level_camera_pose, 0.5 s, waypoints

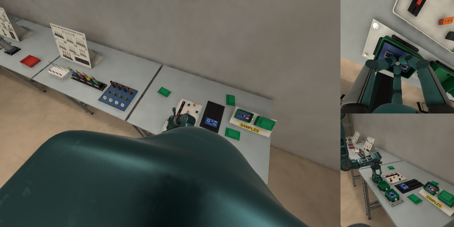R 35 806 273, 1 100 4, 91 1 -42, 8, tips 0 -12 152, 11 7 152, -11 6 152. Base. Camera 859, 0 90 43, 100 0 0
R509702318501600504591501458008t500500500i500500500m500500500 B500500500

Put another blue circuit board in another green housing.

R509704319503600505590499457000t500506497i489497495m511497495
